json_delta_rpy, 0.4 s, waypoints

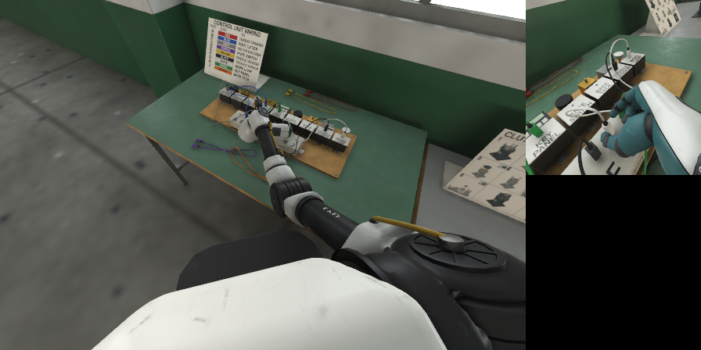R 648 -238 98, 66 -33 -67, -40 -91 6, 14, tips 15 27 124, 15 68 125, 6 44 74, -10 40 65, -22 39 59. Base. Head -12 57. Camera 74 -17 688, 50 -11 -86, -21 -98 0

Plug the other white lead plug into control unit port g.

{"arm": {"position": {"x": -2.6, "y": 0.9, "z": 2.5}, "grip": 0.14, "thumb": {"thumb_x": 0.1, "thumb_y": 0.3, "thumb_z": 0.0}, "index": {"index_x": 0.0, "index_y": -1.0, "index_z": 0.0}, "middle": {"middle_x": -0.1, "middle_y": 0.0, "middle_z": -0.7}, "ring": {"ring_x": 0.0, "ring_y": -0.5, "ring_z": 0.3}, "little": {"little_x": 0.1, "little_y": -0.4, "little_z": 0.3}}, "base": {"forward": -0.1, "left": -0.1, "turn_left": 0.0}}
